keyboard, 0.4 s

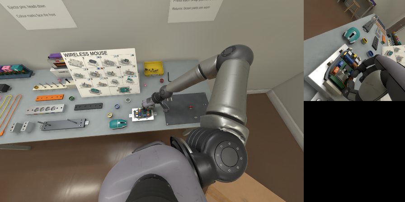R -28 647 260, -3 100 -5, -100 -3 -6, 2, tips 15 28 90, 16 49 91, 5 36 58, -8 35 51. Base. Head -20 64. Camera 685, 0 90 44, 100 0 0

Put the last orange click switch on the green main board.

> f4 x2
